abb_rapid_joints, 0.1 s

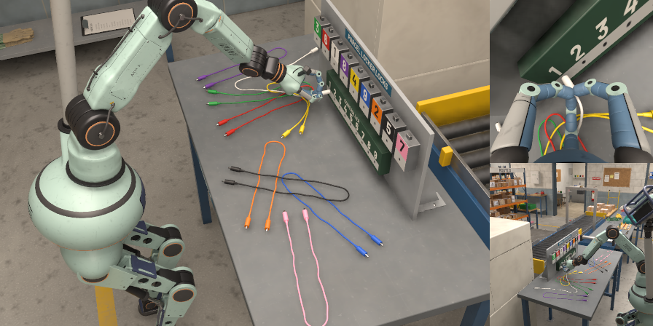R joints -14 31 105 -128 29 -62, 653 78 917, 81 -17 -56, -58 -34 -74, 1, tips 0 -4 129, 9 6 133, -9 5 134. Torso joints 218. Base. Camera 71 -1322 2088, 16 70 -70, 96 -28 -6
MoveAbsJ [-14.1,31.1,104.5,-128.4,29.1,-61.7], vmax, fine, tool0;
g_MoveTo 0.6;
Set_thumb [0.0,-3.9,129.5];
Set_index [8.8,6.1,132.9];
Set_middle [-9.2,5.0,133.8];
Set_torso [217.7];
Set_base [0.0,0.0,0.0];

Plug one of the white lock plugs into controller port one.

MoveAbsJ [-14.0,31.0,104.7,-128.9,29.3,-61.3], vmax, fine, tool0;
g_MoveTo 1.0;
Set_thumb [0.0,-12.9,131.5];
Set_index [10.8,6.1,130.9];
Set_middle [-10.2,6.0,130.8];
Set_base [0.1,0.0,0.0];
